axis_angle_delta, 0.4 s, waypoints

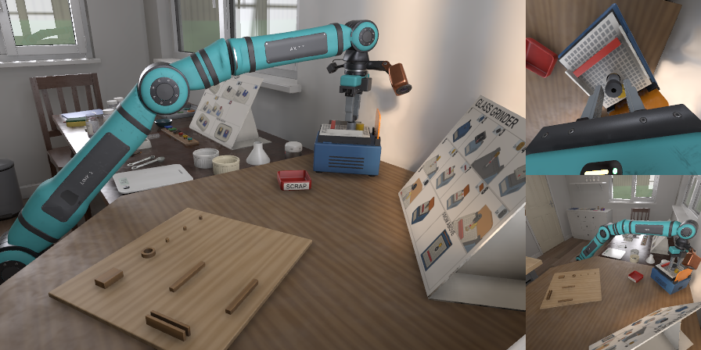R 894 454 164, -1 0 -100, 36 93 -1, 36. Base. Camera 884 -707 414, -21 91 -36, 98 22 0

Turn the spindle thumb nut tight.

position: 0.0 0.0 0.0; rotation: 0.00 0.00 1.00 15.4; gripper: 0.0
base: 0.0 0.0 0.0
